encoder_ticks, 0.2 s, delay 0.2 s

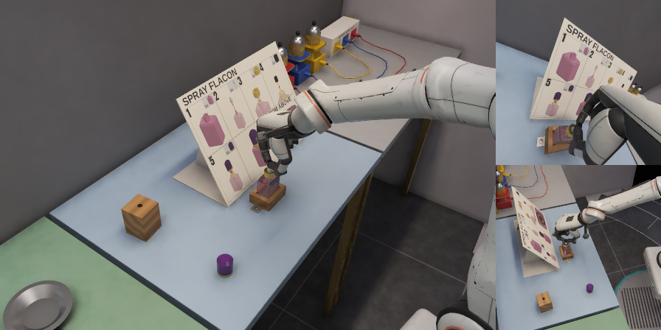R joints 10 5 118 -25 22 20, 630 -107 106, 4 -2 -100, 94 -34 5, 0, tips 24 51 153, 26 80 156, 9 64 89, -15 61 80, -31 60 72. Torso joints 461. Camera 48 522 800, 56 -53 -63, -67 -74 2
2165,2100,3394,1761,2298,2280,0,24,51,153,26,80,156,9,64,89,-15,61,80,-31,60,72,461

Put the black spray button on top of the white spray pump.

2165,2111,3408,1742,2273,2313,0,28,68,145,29,64,147,9,64,89,-15,61,79,-31,60,72,461
